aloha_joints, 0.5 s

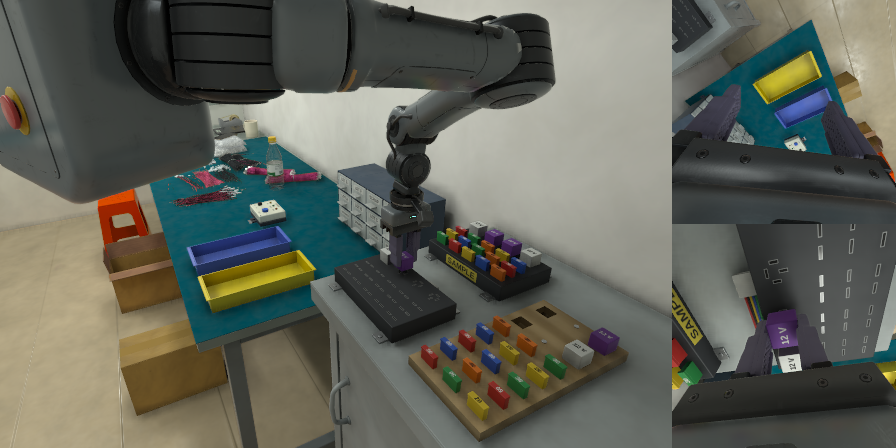R joints 84 30 -114 90 -63 -5 84, 482 -180 76, 0 0 -100, -91 42 0, 31. L joints 149 41 -121 139 -65 36 -152, 320 184 415, 0 0 -100, -42 91 0, 94. Torso joints 724. Base. Camera -226 -577 550, 69 57 -44, 62 -78 -3
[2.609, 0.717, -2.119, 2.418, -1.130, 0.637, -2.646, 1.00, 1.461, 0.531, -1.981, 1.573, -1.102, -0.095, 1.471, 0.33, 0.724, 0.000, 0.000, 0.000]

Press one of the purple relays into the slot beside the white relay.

[2.610, 0.718, -2.119, 2.418, -1.132, 0.638, -2.647, 1.00, 1.421, 0.514, -1.991, 1.531, -1.070, -0.110, 1.449, 0.00, 0.723, 0.000, 0.000, 0.000]
